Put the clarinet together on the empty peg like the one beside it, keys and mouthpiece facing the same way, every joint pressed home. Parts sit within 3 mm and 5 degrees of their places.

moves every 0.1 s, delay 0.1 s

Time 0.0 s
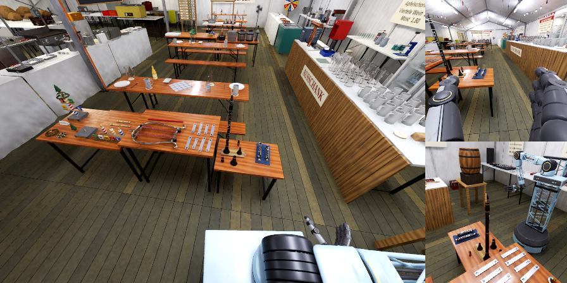C546 R653727312521507597597509478152t500408676i530590678m500590678r470590678e674611247

hold
B504500499
B513500496
B526500491
B539500487
B550499483
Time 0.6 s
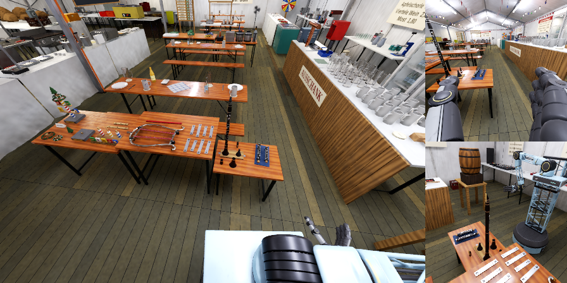C545 R653727312521507597597509478152t500408676i530590678m500590678r470590678e674611246

B558499481
B564499480
B566499480
R500500500 B565499479
B561499481
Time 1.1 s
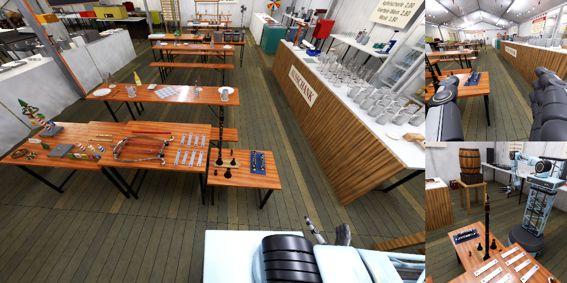C546 R653727312521507597597509478152t500408676i530590678m500590678r470590678e675611244

B554499483
R500500500 B544499485
B532499490
B519500495
hold
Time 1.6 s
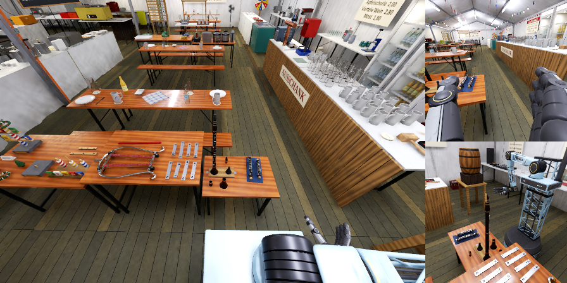C546 R653727312521508597597509478152t500408676i530590678m500590678r470590678e674611246

hold
hold
hold
hold
hold
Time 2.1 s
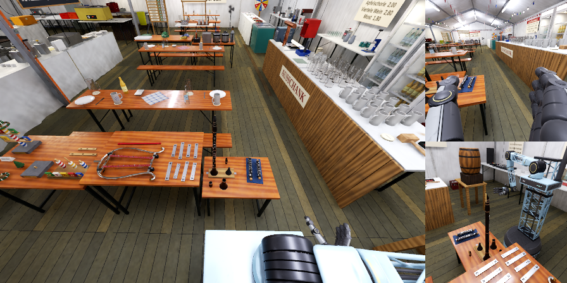C546 R653727312521507597597509478152t500408676i530590678m500590678r470590678e675611247

hold
R500504500e500504500
R500511500e500512500
R500520500e500520500
R500524500e500524500
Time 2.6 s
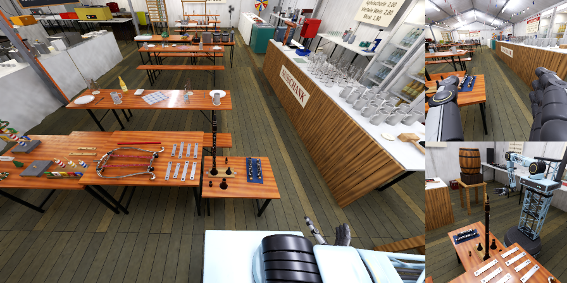C546 R653727312521507597597509478152t500408676i530590678m500590678r470590678e675610247

R500525500e500525500
R500520500e499520499
R500513500e499513500
hold
hold
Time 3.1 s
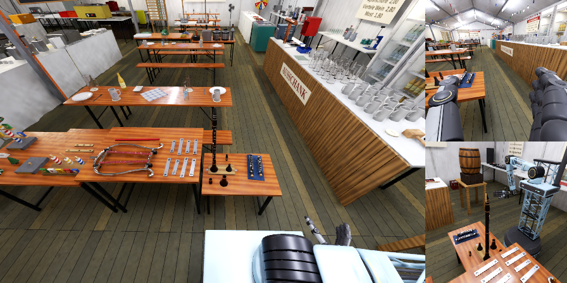C546 R653726312521507597597509478152t500408676i530590678m500590678r470590678e674610247

hold
hold
hold
R495501503499499501500t500502500i500498500m500498500r500498500
R490502507497498501500t500506500i500494500m500494500r500494500
R483503513495496502500t500509500i500491500m500491500r500491500
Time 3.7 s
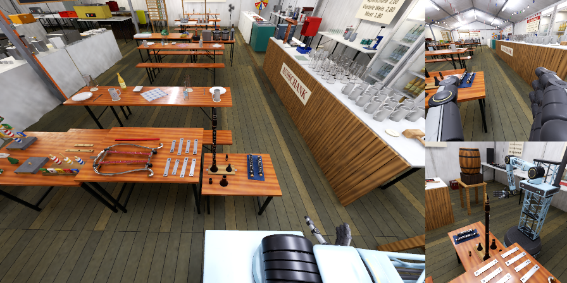C546 R653726313521508597597510479152t500408676i530590678m500590678r470590678e674610248

R476504518493494503500t500510500i500490500m500490500r500490500
R467505524490492505500t500510499i500490499m500490499r500490499
R461507529488491506500t500508499i500490499m500490499r500490499
R456507533487490507500t500507500i500490500m500490500r500490500
R454508535487490507500t500506500i500489500m500490500r500490500
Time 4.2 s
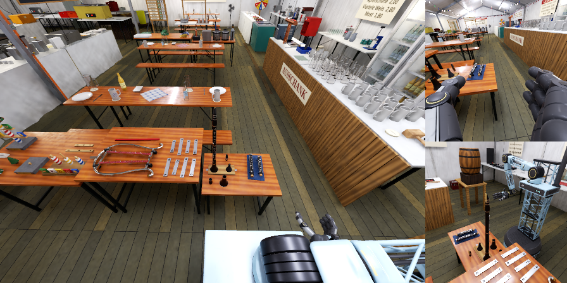C546 R639729323509523597598514488128t500422676i530574678m500574678r470574678e674605262

R453507535487491507500t500507500i500489500m500489500r500489500
R452508535487492507500t500508499i500488500m500488500r500488500
R453508535487494507500t500508499i500489500m500488500r500488500
R453508535487495507500t500508499i500489500m500488500r500488500
R452508535487496507500t500509500i500489500m500489500r500489500
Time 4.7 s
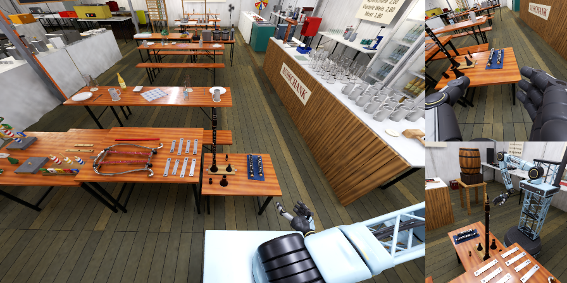C546 R614734341491544589597525497101t500432676i530557678m500557678r470557678e669599290

R452508535487498506500t500510500i500495500m500495500r500495500
R453509535487500505500t500511500i500496500m500496500r500496500
R452509534488501504500t500511500
R452509534488502503500t500502500i500497500m500497500r500497500
R452510535488504502500t500517499i500489499m500490499r500490499
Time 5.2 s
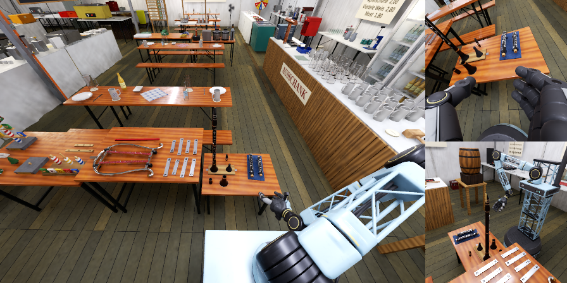C546 R589739359483561577594534493078t500446676i530548678m500547678r470547678e657596318

R453510534488505500500t500502500i500499500m500500501r500500501
R455511532488505499500t500502500i500502500m500502500r500502500e445493561
R458510531488505498500
R459510530489506498500t500499500
R460510528489506497500
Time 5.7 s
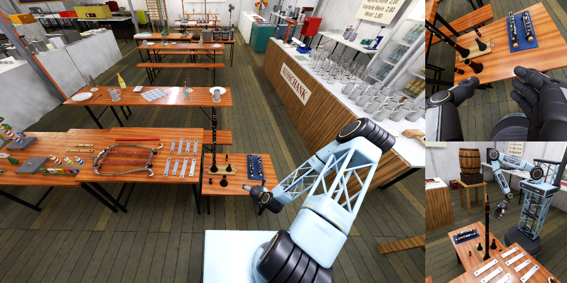C546 R565746376488576564592532479071t500452676i530545678m500546678r470546678e632594349

R462509528489506496500
R462509528489506495500
R462509527489506495500e440491527
R463509526490506495500e447496522
R464510527490506495500e443496520
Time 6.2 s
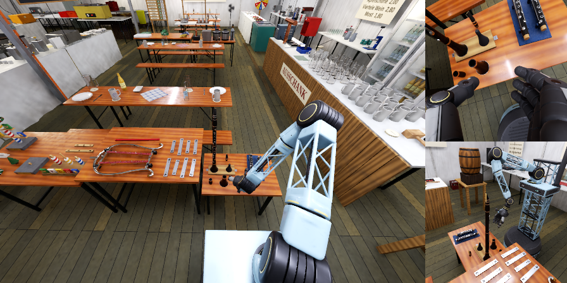C546 R545751390500587549591521464072t500451676i530546678m500546678r470546678e600589368

R463511527490506495500e434494518
R462511527490505494500e431495515
R466509524491504495500
R471508521493504496500
R479507515495503497500e460501505
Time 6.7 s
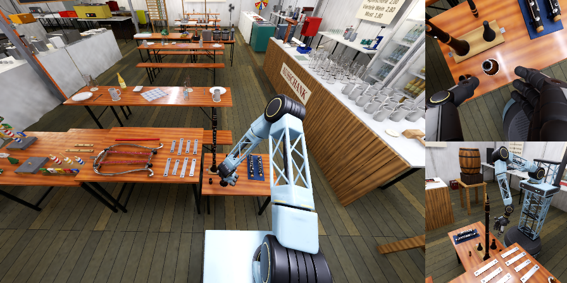C546 R526757403512594533588505453072t500451676i530546678m500546678r470546678e569587376

R486505509497502498500e468499502
R494501505
R498500501
hold
hold
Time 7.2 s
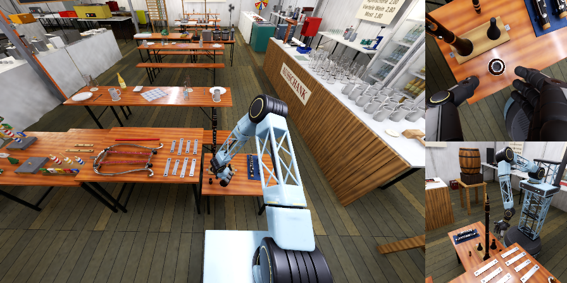C546 R520759408516595528587500450072t500451676i530546678m500546678r470546678e555587377

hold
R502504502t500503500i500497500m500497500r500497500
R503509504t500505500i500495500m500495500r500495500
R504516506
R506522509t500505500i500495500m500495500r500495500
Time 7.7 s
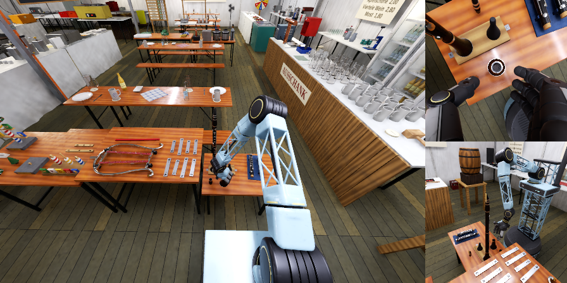C546 R520760408516595528587500450070t500452676i530545678m500545678r470545678e555589378

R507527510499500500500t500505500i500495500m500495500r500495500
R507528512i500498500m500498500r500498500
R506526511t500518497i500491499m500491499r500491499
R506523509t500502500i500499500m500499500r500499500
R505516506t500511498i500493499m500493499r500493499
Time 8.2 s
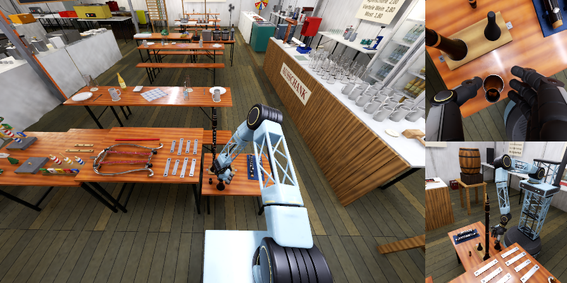C546 R523774414516595526587500450053t500462675i530538678m500538678r470538678e556601381

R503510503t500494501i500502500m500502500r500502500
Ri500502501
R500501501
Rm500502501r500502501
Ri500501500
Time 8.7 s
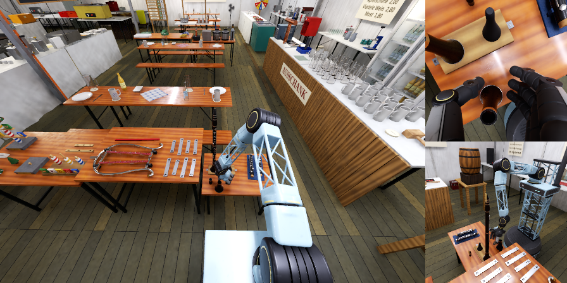C546 R525779416516595527587500450051t500462676i530537678m500536677r470536677e556606382

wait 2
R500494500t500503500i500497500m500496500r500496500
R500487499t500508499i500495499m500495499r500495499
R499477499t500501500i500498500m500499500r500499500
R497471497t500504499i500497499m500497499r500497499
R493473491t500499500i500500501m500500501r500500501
